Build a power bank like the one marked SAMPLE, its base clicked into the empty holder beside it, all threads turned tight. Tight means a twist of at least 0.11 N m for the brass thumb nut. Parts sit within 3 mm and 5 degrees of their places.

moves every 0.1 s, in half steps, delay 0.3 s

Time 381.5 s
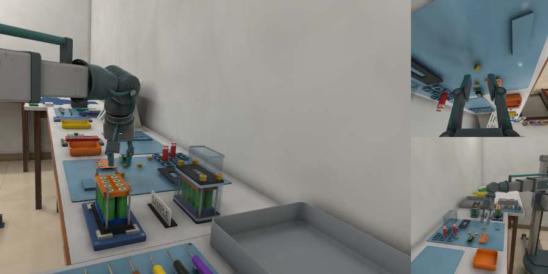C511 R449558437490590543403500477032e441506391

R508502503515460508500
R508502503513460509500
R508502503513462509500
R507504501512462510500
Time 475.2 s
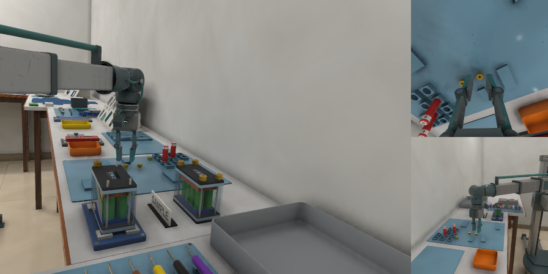C511 R446561459500600500400500494026e437504436

hold
R502502499
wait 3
R500504500
R500508500
R500512504
R499514507
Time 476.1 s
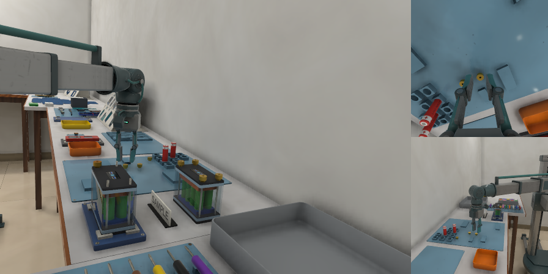C511 R447561459500600500400500494026e437504436

R498518505
R497520504
R498520501
R500516500
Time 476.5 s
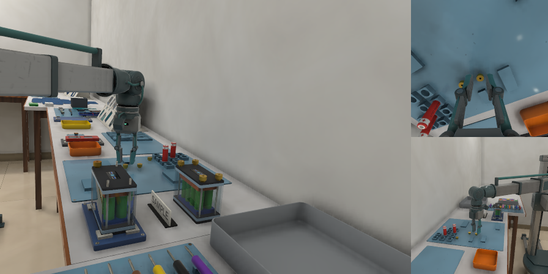C511 R446563460500600500400500494026e437506436

R500510500
hold
R500502500
hold
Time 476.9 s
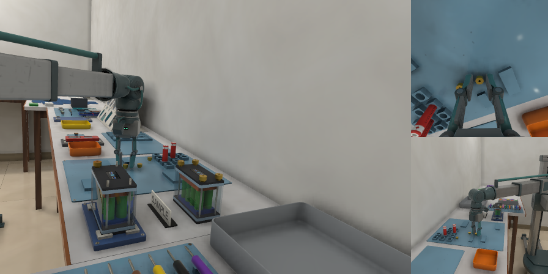C511 R446567460500600500400501494026e437509437

hold
R500500500500500500474
hold
hold
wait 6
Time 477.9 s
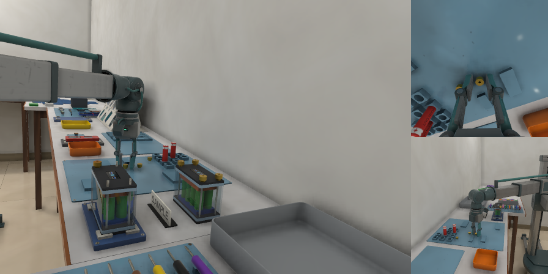C511 R446567460500600500400500494026e437509437

hold
R502494499
R502468495
R504440482500498500500
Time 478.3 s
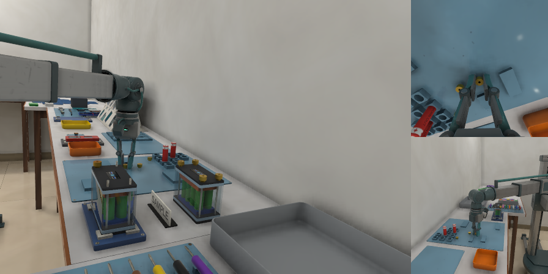C511 R446567460500600500400500494014e437509437

R512420456500492500500
R522416427500486500500
R529430401498480501500
R532446386498476501500
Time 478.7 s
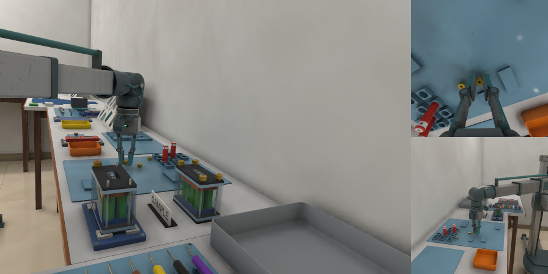C511 R447563459500600500400500494013e437505436

R536460379500472500500
R535466378500468500500
R537468377500466500500
R537468377500464500500
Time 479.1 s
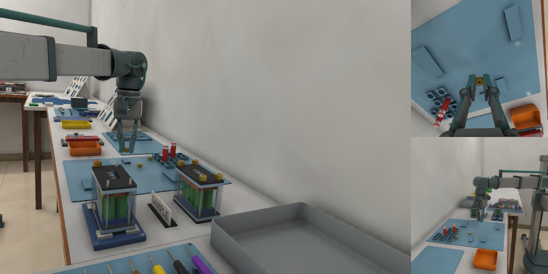C511 R451550444500600500401500483013e441494421

R536468375497464499500
R536470375497464499500
R536468375499466498500
R536470375500466500500
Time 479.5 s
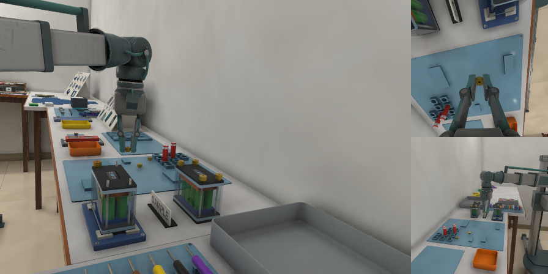C511 R458544422500600501407500463013e445489400

R536470375500466500500
R537472377498468501500
R537480377497472499500
R535492382499476498500
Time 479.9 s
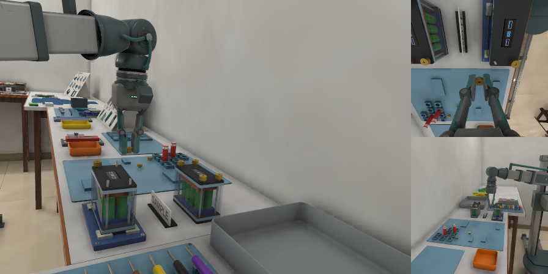C511 R465537397500600501418500442013e450484374

R526516409499482498500
R517534440
R508532471498494501500
R504518489
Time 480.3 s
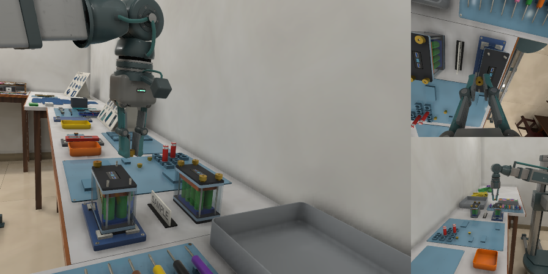C511 R470534378500600500428500430013e453482360

hold
hold
hold
R501504497
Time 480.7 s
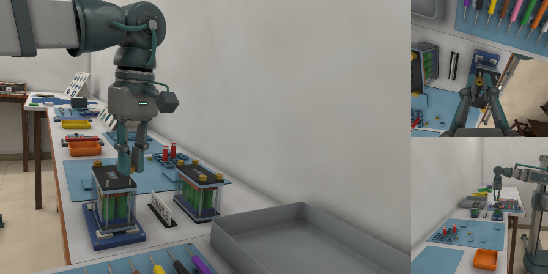C511 R473539370500600500432500427013e455486353

R502508495
R502514495
R501516497
R501518497
R500516500
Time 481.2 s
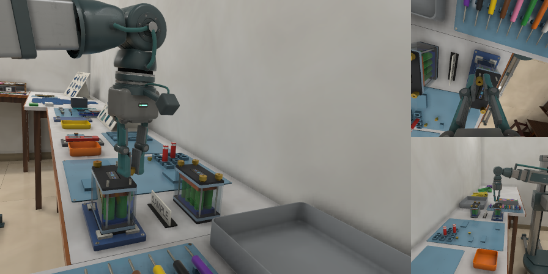C511 R473540370500600500432500427013e455486353

R500512500
hold
hold
R500504500500546500506
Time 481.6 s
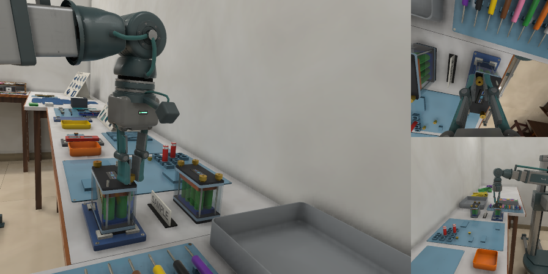C511 R473543369499600500432500427013e455489352

R500504500499592498500
R500504500500624500500
R500504500500632500500
R500504500500636500500
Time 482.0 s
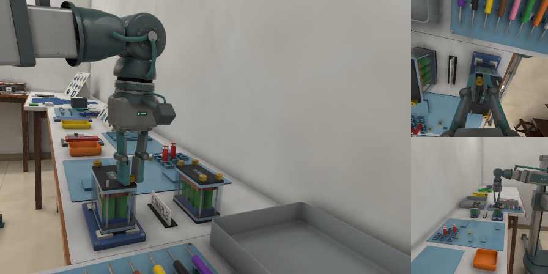C511 R473543369500600500423500437013e455489353

R500504500500636500500
R500504500500636500500
R500504500500636500500
R500504500500636500500
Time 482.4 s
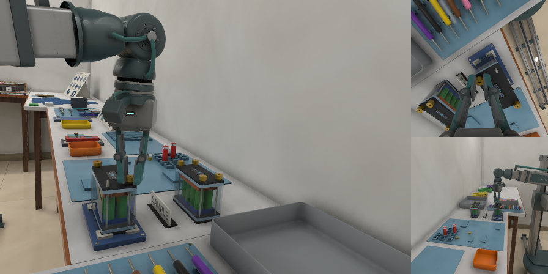C511 R473543369500600500401500511014e455489352

R500504500500636500500
R500504500500636500500
R500504500500636500500
R500504500500636500500
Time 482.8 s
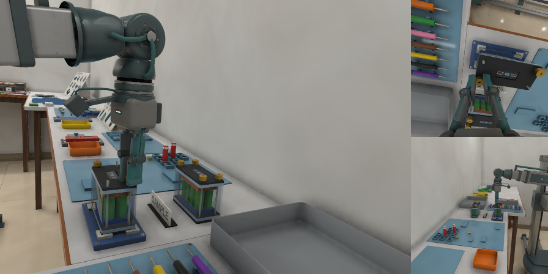C511 R473543369500600500440500580014e454489352

R500502500500636500500
R500502500500636500500
R500502500500636500500
R500502500500636500500
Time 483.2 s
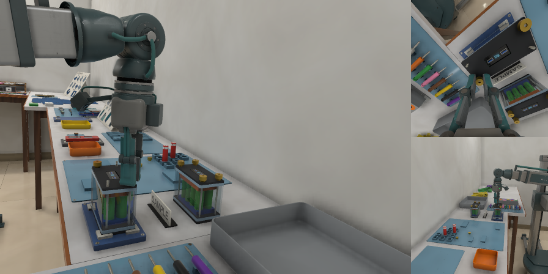C511 R473543369500600500527500596014e455489353

R500502500500636500500
R500502500500636500500
R500502500500636500500
R500502500500636500500
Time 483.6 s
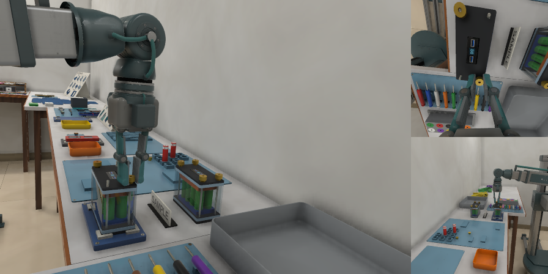C511 R473543369500600500584500554014e455489353

R500502500500628500500
R500502500500590500500
hold
hold
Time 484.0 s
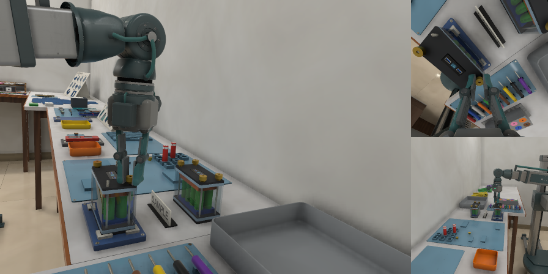C511 R473543369500600500597500476014e455489353

hold
hold
R500502500500500500510
R500502500500500500508
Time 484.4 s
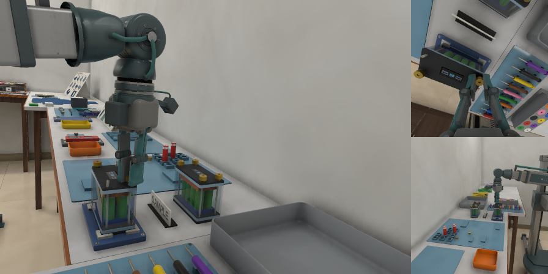C511 R473543369500600500586500448014e455489353

hold
hold
R500500500500492500500
R500500500500454500500
R501500502500412500500
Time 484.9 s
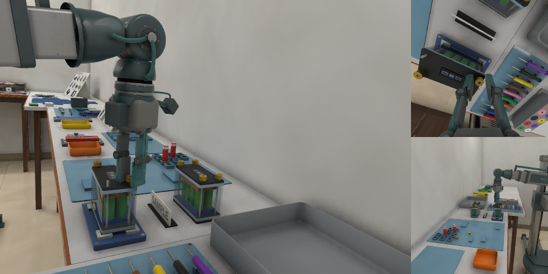C511 R473543369500600500586500448022e455489352

R501500502500382500500
R500500500500370500500
R500500500500368500500
R500500500500366500500
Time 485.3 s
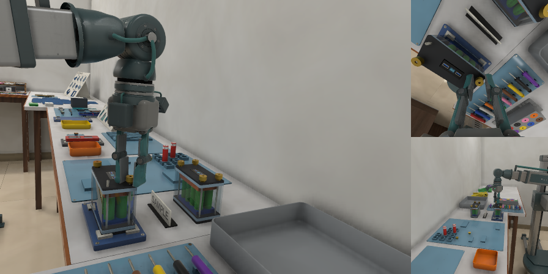C511 R473543369500600500598500479022e455489353

R500500500500366500500
R500500500500366500500
R500500500500368500500
R500500500500368500500
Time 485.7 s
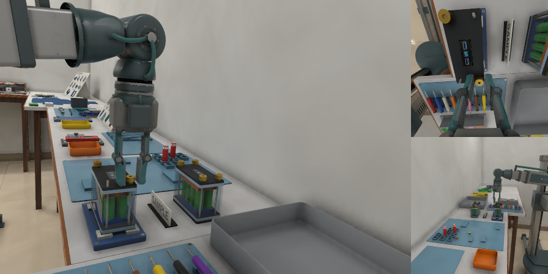C511 R473543369500600500583500556022e455489353

R500500500500366500500
R500500500500366500500
R500500500500366500500
R500500500500368500500
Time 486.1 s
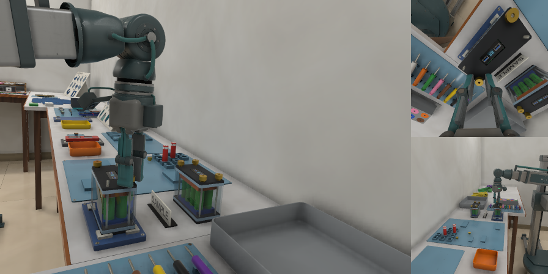C511 R473543369500600500517500599022e454489353

R500500500500366500500
R500500500500366500500
R500500500500366500500
R500500500500368500500
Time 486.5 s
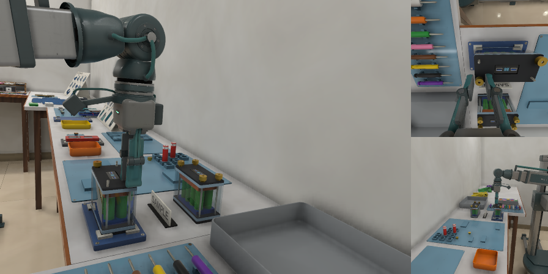C511 R473543369500600500440500580022e454489352

R500500500500368500500
R500500500500366500500
R500500500499366498500
R500500500499366498500
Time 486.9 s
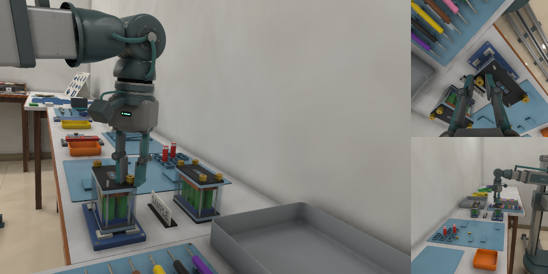C511 R473543369500600500401500512022e455489352

R500500500500366500500
R500500500500366500500
R500502500500368500500
R500502500500368500500
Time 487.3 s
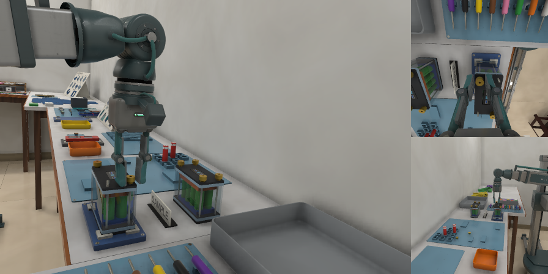C511 R473543369500600500424500436022e455489352

R500500500500366500500
R500500500500374500500
R500500500500412500500
R500500500500454500500
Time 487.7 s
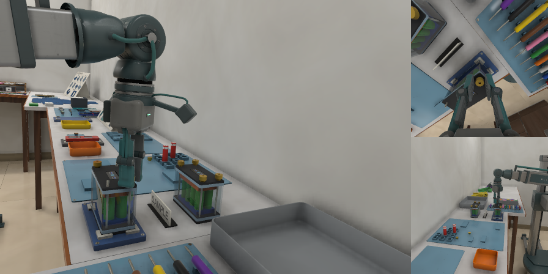C511 R473543369500600500494500400022e455490353

hold
hold
hold
R500500500500502500489
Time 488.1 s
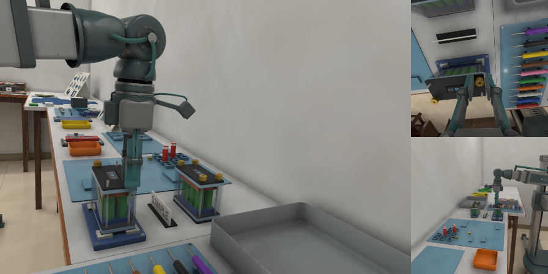C511 R473543369500600500542500409022e455490353

hold
hold
hold
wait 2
R500500500500506500495
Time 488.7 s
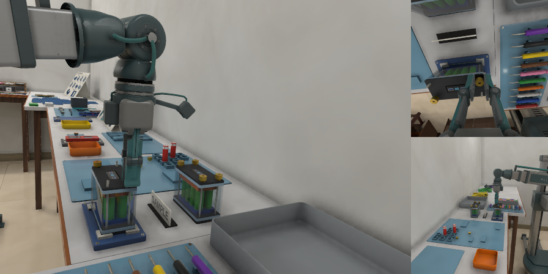C511 R473543369500600500542500409015e455489353

R500500500500544500500
R500500500500588500500
R500500500500618500500
R500500500500630500500
